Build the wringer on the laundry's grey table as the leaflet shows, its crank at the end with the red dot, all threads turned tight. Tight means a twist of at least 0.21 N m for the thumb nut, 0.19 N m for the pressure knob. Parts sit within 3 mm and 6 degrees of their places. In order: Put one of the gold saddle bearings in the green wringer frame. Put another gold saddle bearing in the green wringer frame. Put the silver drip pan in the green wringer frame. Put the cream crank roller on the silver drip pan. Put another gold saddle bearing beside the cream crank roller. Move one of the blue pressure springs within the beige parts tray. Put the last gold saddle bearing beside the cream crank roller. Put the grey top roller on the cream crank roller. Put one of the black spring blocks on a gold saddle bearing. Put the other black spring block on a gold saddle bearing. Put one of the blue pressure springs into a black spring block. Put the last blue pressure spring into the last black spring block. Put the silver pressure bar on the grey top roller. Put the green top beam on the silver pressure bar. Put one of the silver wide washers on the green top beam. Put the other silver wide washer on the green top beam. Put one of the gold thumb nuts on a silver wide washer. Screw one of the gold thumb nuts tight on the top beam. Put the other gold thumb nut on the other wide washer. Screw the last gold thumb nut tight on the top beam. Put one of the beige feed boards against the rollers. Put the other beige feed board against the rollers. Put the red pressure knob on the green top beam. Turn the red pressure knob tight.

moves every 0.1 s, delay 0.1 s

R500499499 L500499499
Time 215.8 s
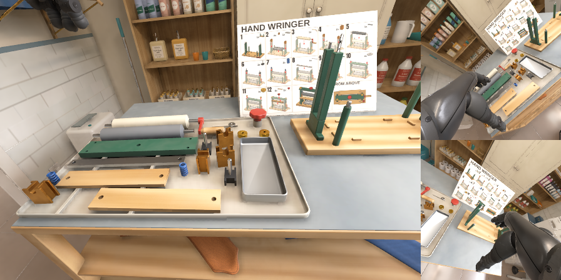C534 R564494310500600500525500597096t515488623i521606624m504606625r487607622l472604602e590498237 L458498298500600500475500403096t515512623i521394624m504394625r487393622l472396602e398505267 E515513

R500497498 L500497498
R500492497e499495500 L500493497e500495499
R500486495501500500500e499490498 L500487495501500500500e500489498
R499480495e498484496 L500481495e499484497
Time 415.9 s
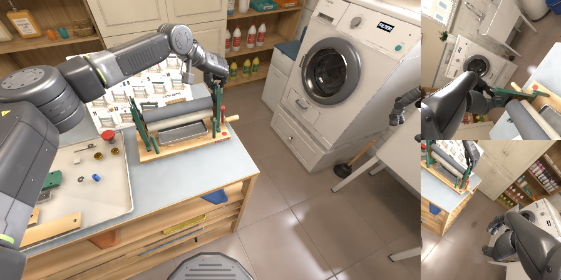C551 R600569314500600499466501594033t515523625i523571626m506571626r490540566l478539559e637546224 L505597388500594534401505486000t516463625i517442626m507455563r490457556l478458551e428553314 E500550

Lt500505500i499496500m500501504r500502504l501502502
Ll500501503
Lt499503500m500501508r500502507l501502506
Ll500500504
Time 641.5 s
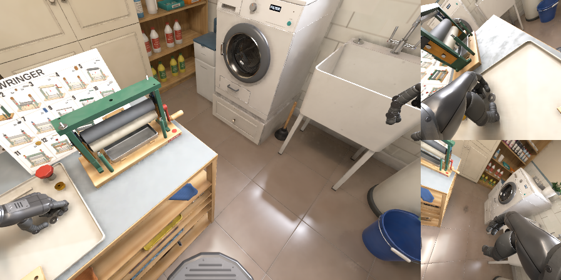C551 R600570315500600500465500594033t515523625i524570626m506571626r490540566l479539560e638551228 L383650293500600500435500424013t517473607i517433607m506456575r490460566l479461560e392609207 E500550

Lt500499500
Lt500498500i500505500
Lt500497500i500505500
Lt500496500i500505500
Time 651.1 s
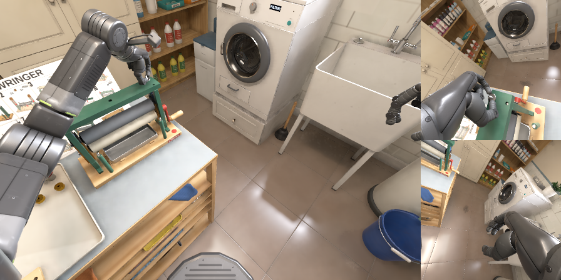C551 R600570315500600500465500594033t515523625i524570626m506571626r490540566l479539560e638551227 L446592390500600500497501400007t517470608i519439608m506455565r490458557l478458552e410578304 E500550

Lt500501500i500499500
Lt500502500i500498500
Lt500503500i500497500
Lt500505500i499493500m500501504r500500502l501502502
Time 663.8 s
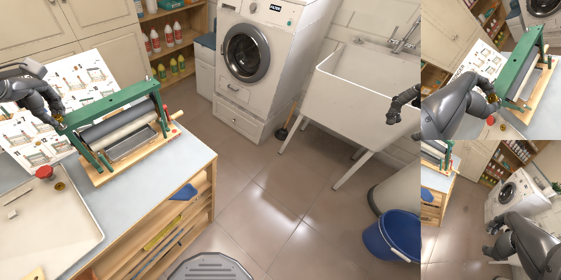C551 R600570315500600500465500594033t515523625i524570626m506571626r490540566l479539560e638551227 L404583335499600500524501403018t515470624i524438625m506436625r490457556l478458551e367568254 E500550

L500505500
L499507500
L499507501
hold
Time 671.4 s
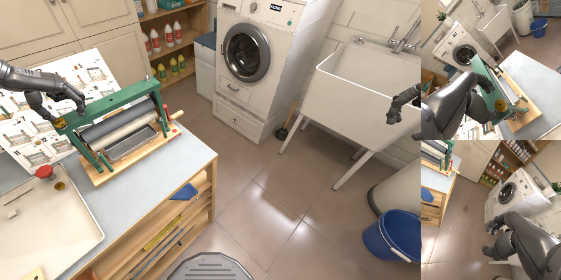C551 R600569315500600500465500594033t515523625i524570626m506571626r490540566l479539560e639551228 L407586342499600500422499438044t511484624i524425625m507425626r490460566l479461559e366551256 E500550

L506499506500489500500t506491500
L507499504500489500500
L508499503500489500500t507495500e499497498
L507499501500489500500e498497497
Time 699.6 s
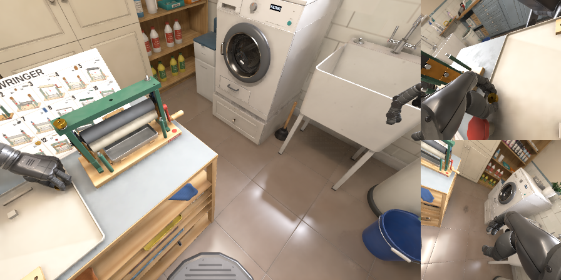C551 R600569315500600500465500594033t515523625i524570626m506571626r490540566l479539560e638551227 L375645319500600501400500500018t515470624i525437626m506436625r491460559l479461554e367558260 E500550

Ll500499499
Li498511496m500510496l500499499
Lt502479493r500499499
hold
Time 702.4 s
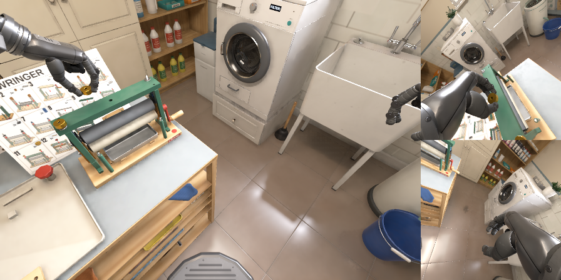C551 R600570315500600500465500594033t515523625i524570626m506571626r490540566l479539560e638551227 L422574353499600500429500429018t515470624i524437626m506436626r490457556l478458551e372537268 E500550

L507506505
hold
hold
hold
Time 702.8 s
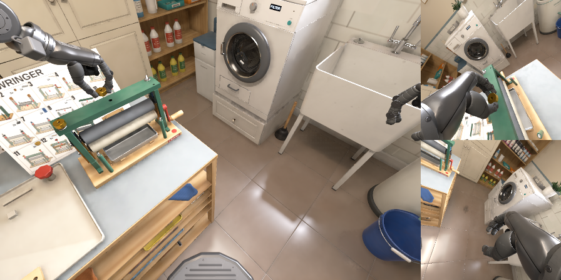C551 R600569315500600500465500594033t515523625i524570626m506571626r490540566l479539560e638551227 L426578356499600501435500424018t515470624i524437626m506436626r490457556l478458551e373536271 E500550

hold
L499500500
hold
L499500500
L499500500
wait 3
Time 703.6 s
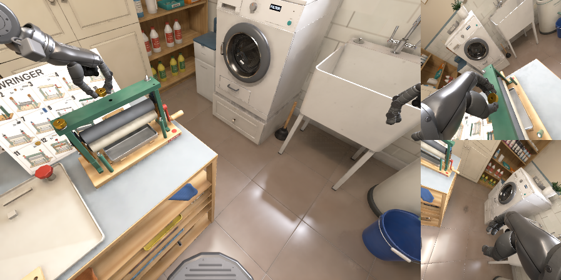C551 R600569315500600500465500594033t515523625i524570626m506571626r490540566l479539560e638551227 L426578356499600501435500424018t515470624i524437626m506436626r490457556l478458551e373537270 E500550

B502498502
B506491508
B513481517
B520471526
Lt505471489 B527463534
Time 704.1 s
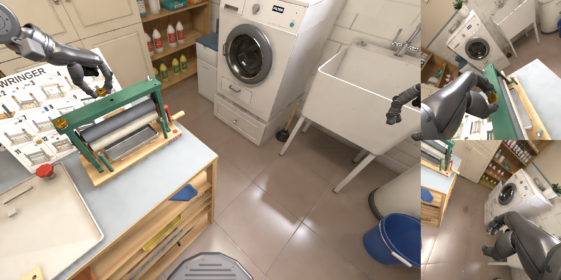C550 R600569315500600500465500594033t515523625i524570626m506571626r490540566l479539560e640551228 L426578356500600501435501424018t515470624i524437626m506436626r490457556l478458551e375537272 E500550

B533455542
B538450547
B541446551
Lt502479493i498511496m500510496 B543444552
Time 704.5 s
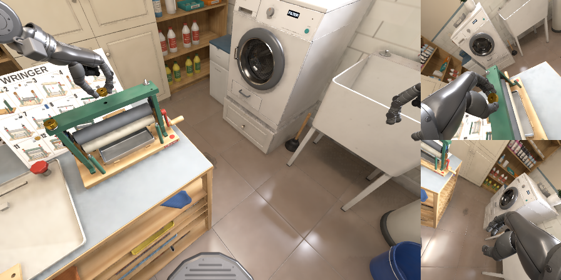C551 R600570315500600500466500594033t515523625i524570626m506571626r490540566l479539560e638551228 L426578357499600501435501424018t516470624i524437626m506436625r490457556l478458551e373537271 E500550

Lt502480493 B542444552
B540448549
B537451547
B533456541
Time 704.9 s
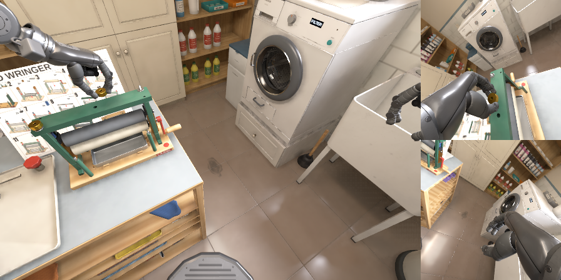C551 R600570315500600500465500594033t515523625i524570626m506571626r490540566l479539560e637551227 L426578356499600501435500424019t516470624i524437626m506436626r490457556l478458551e372537270 E500550

B527463534
B521471527
B513482518
B506492508
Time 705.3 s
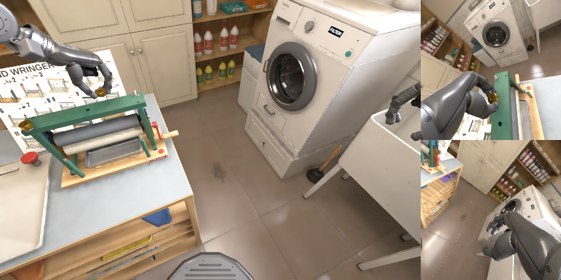C551 R599570315500600500465500594033t515523625i524570626m506571626r490540566l479539560e637551227 L425578356499600501435500424019t516470624i524437625m506436626r490457556l478458551e371537269 E500550

hold
hold
hold
hold
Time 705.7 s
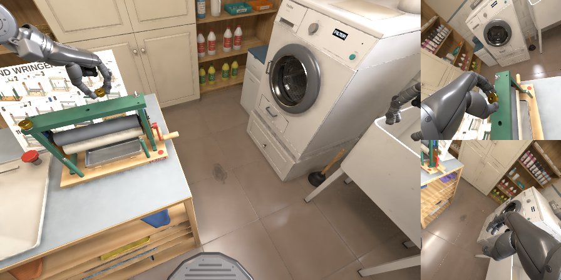C551 R599569315500600500465500594033t515523625i524570626m506571626r490540566l479539560e638551227 L425578356500600501435501424019t516470624i524437625m506436626r490457556l478458551e373537270 E500550

hold
hold
hold
hold
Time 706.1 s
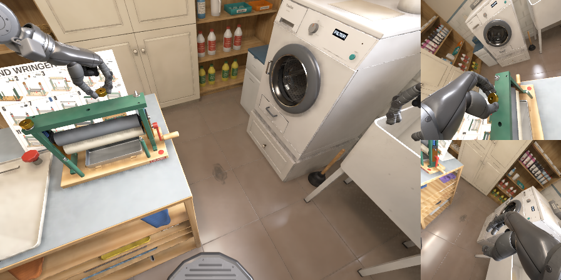C551 R600570315500600500465500594033t515523625i524570626m506571626r490540566l479539560e638551227 L426578356499600501435500424019t516470624i524437625m506436626r490457556l478458551e373537270 E500550

L509495507500495500500
L521491516500490500500
L535492526500484500500t501478493
L540499530500482500500t501479493
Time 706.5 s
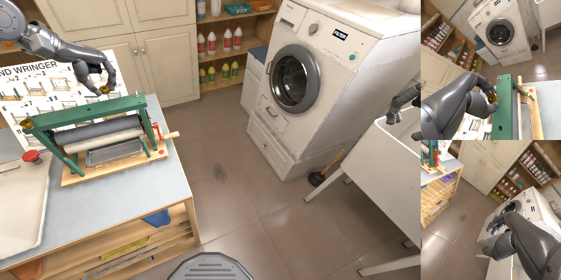C551 R600569315500600500465500594033t515523625i524570626m506571626r490540566l479539560e639551228 L430577359499600501440500420019t516470624i524437625m506436626r490457556l478458551e376535274 E500550

L534510525500484500500t501478493
L522517517500489500500t502475491i498512496m500512495e517495520
L509515507t503473489i498514495m500513494e508498509
L502506502t503471489m499514494e503498503
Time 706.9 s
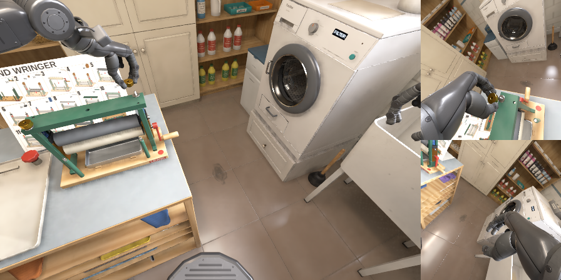C551 R600570315500600500465500594033t515523625i524570626m506571626r490540566l479539560e638551227 L442580368499600500457499410019t515470624i524437625m506436626r490457556l478458551e383531284 E500550

hold
hold
hold
L500501499500499499500
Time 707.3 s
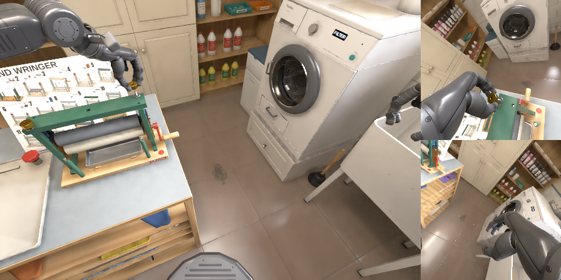C551 R600570315500600500465500594033t515523625i524570626m506571626r490540566l479539560e638551227 L443582369499600500458500409018t514470624i524437625m505436626r490457556l478458551e385530285 E500550

L501503499499499498500
L500503499
L499502499
L499502499
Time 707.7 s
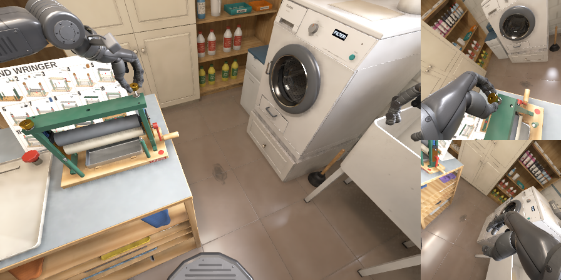C551 R600570315500600500465500594033t515523625i524570626m506571626r490540566l479539560e638551227 L444583369501600500459500409018t514470624i524437625m505436626r490457556l478458551e384531285 E500550

L499505499
L500507499
L499507500
L499504500
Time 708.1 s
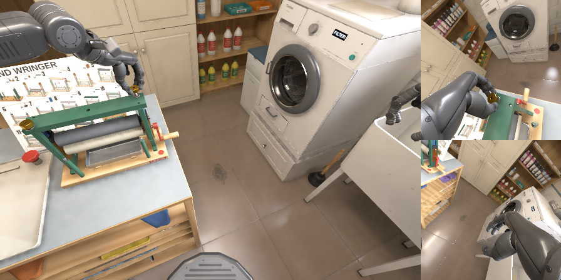C551 R600570315500600500465500594033t515523625i524570626m506571626r490540566l479539560e638551227 L444585368501600500459500409018t514470624i524437625m505436626r490457556l478458551e384532285 E500550

L499501500
hold
hold
Lt505472489
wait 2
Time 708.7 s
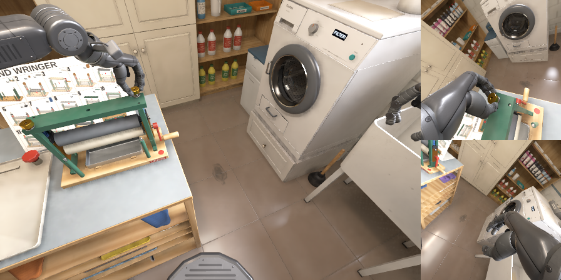C551 R600570315500600500465500594033t515523625i524570626m506571626r490540566l479539560e638551227 L444586369501600500459500409018t515470624i524437625m505436626r490457556l478458551e384532286 E500550

hold
L500498499500516500500t503475491i498513496m500512495
L500498499500533500500t502480494i498511497m501510496e499522506
L499499500500544500500e501538511
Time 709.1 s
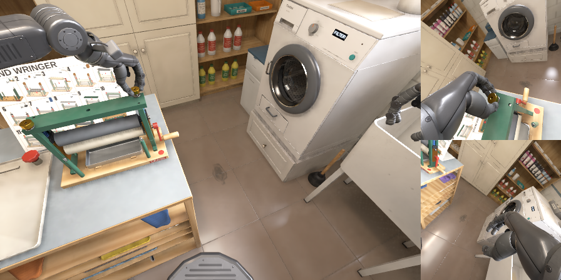C551 R600570315500600500465500594033t515523625i524570626m506571626r490540566l479539560e638551227 L444586368501600499454500411018t515470624i524437625m505436626r490457556l478458551e384533286 E500550

L499500499500548499500t503477492i498512496m500512495e509538518
L499500499501551499500t504472489i498514495m499513494
L500500499501553499500t504471489m499514494
L500499499501555500500
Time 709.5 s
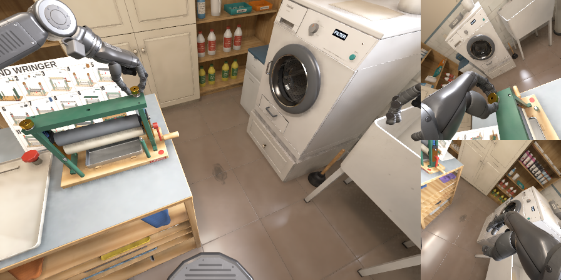C551 R600570315500600500465500594033t515523625i524570626m506571626r490540566l479539560e638551227 L444585368501600499411500455018t515470624i524438626m506436625r490457556l478458551e387545292 E500550

L500499499501555500500i497514495e549500538
L501499499500545500500
L501499499500527500500
hold
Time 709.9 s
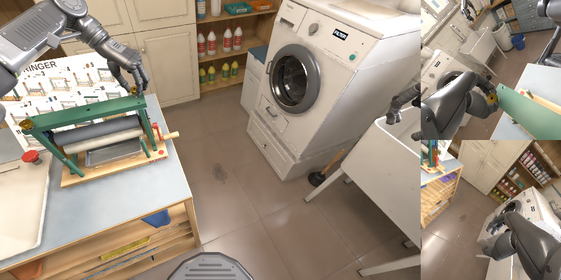C551 R600570315500600500465500594033t515523625i524570626m506571626r490540566l479539560e638551227 L444586368502600499404502528018t515471625i524438625m506437625r490457556l478458551e406547306 E500550

hold
hold
Lt503476491i498511496m500510495
Lt501491498i499504499m500504499
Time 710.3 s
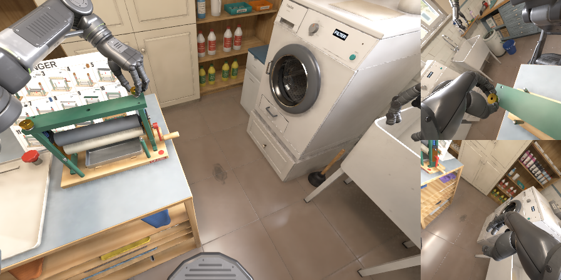C551 R600570315500600500465500594033t515523625i524570626m506571626r490540566l479539560e638551227 L444586368502600499405502531018t515471625i524438625m506437625r490457556l478458551e407547306 E500550

Lt500501500i500499500m500499500
hold
Lt500501500i500498500m500498500
Li500497500m500497500
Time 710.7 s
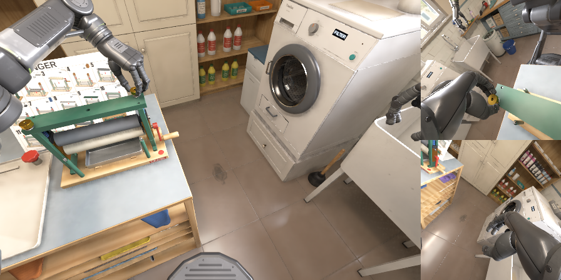C551 R600570315500600500465500594033t515523625i524570626m506571626r490540566l479539560e638551227 L444586368502600499405502531023t515475625i524437625m506436625r490457556l478458551e407547306 E500550

Lt501502499i500494500m500495500r500501501l500500501
Lt500508499i500489500m500490500r500502504l500502504
Lt500509499l501503504
Lt500506500r500501506l500501504
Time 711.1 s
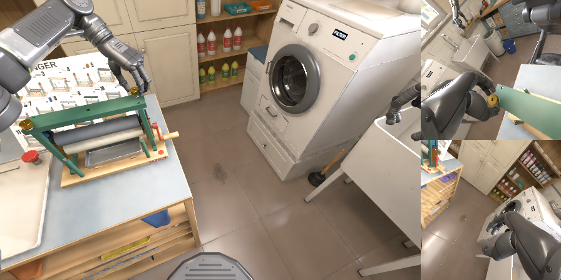C551 R600570315500600500465500594033t515523625i524570626m506571626r490540566l479539560e638551227 L444585368501600499405501531036t515479624i524429626m506428625r490458558l478459553e406547306 E500550

Lt500501500l500500502
Lr500500502l500500502
L499499499r500500502
L507500500500495500500t500499500r500500502l501500502
L515500502500490500500e495497497
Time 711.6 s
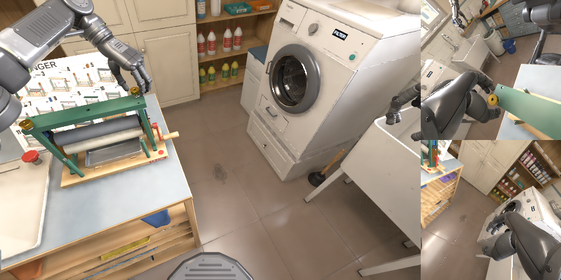C551 R600570315500600500465500594033t515523625i524570626m506571626r490540566l479539560e638551227 L444585368501600499405501531042t515482624i524425625m506425625r490459563l478461557e406547306 E500550

L515500503500487500500r500500502l500500502
L510499505500486500500
L507499505500486500500t499493500r500501501
L507499505500486500500t499491500l501500501
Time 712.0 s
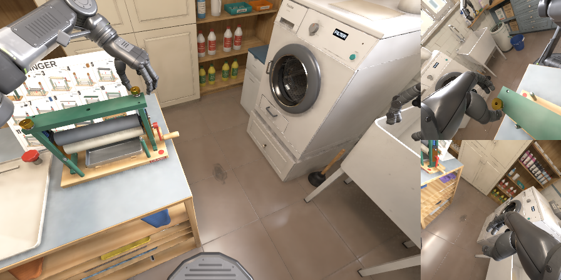C551 R600569315500600500465500594033t515523625i524570626m506571626r490540566l479539560e638551227 L448585370500600499401501516048t516489625i524425625m506425625r490459565l478461559e405546305 E500550

L507499504500486500500t500489500
L507500504501486500500t501488499
L508500503501486499500t503487499
L507499501500486499500t505487499
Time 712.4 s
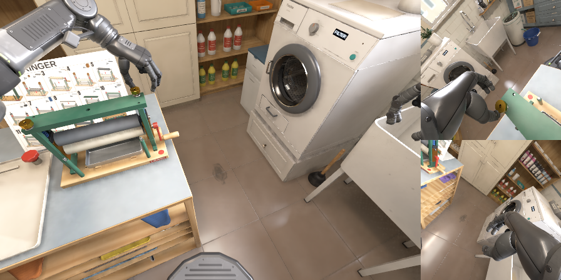C551 R600569315500600500465500594033t515523625i524570626m506571626r490540566l479539560e638551227 L450585372500600499400500497047t511487625i524425625m506425625r490460566l479461559e402546303 E500550

L507499500500486500500t506489499
L506499498500485500500t507493499
L504499497500485500500t507497500
L501499497500485500500t505501500e489493491
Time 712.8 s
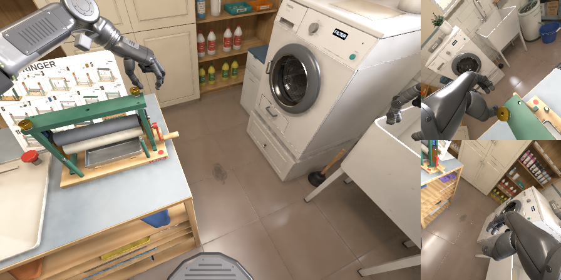C551 R600570315500600500465500594033t515523625i524570626m506571626r490540566l479539560e638551227 L453586373500600500402500478034t514474623i524425625m506425625r490460566l479461559e398546301 E500550

L500499497500486500500t503503501
L499499496500486500500t499507501
L497500496500486500500t498508501
L495500496500486500500t497509501
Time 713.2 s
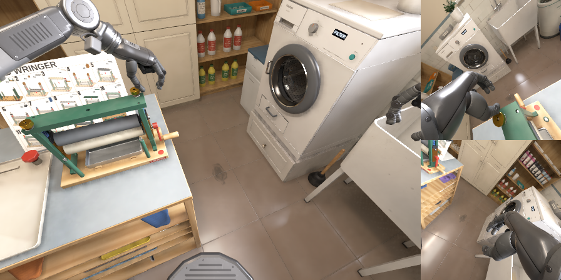C551 R600570315500600500465500594033t515523625i524570626m506571626r490540566l479539560e638551227 L454586372500600499410500457035t518475624i524425625m506425625r490460566l479461559e393543297 E500550

L493500496500486500500t497509501
L491500497500486500500t497509501
L490500499500486500500t496510501
L489501500500486500500
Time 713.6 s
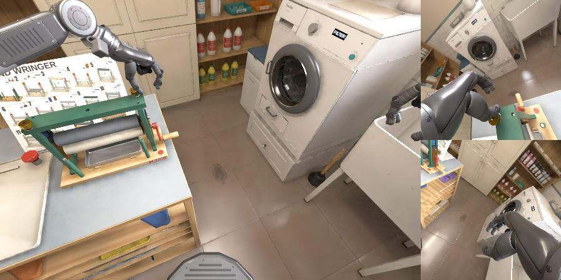C551 R600570315500600500465500594033t515523625i524570626m506571626r490540566l479539560e638551227 L453585371501600499418500443037t517477624i524425625m506425625r490460566l479461559e390542294 E500550

L488501500500486500500t494510500
L488500501500486500500t494509500
L488500502500486500500t493508499
L489499503501486500500t493504499e496491494
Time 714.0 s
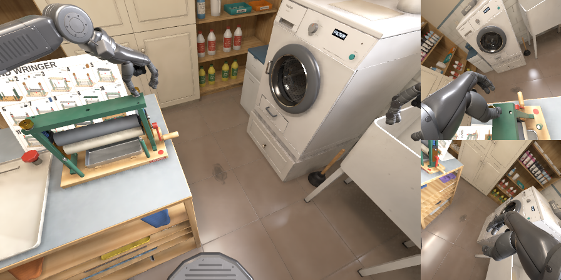C551 R599570315500600500465500594033t515523625i524570626m506571626r490540566l479539560e638551227 L450586371501600499432500427046t517486625i524425625m506425625r490460566l479461559e387541291 E500550

L489500503501486501500t493501499
L490499504500486501500t494497500
L491500504499486500500t498495500
L492499505500486500500t501494500
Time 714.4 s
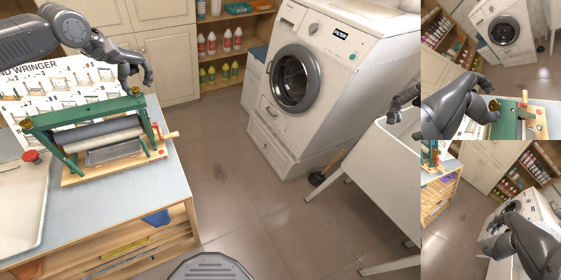C551 R600569315500600500465500594033t515523625i524570626m506571626r490540566l479539560e638551227 L446586372501600500445500416049t511489624i524425625m506425625r490460566l479461559e386538289 E500550

L493500505500486500500t502494500
L493499506500486500500t503493500
L494499506500486500500t502492500
L495499507500486500500t502491500
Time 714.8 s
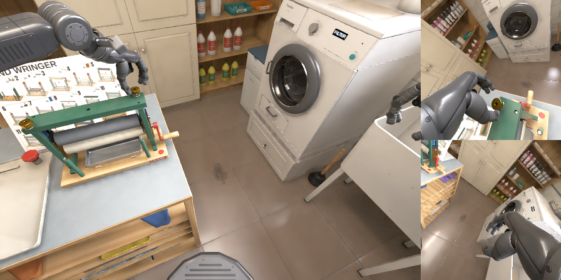C551 R600569315500600500465500594033t515523625i524570626m506571626r490540566l479539560e638551228 L444586374501600499462500407047t513487624i524425625m506425625r490460566l479461559e386536289 E500550

L496500508500486501500t502490499
L497499508500486501500t503489499
L498499508500486500500t504489499
L500499507500486500500t505490499e507494505
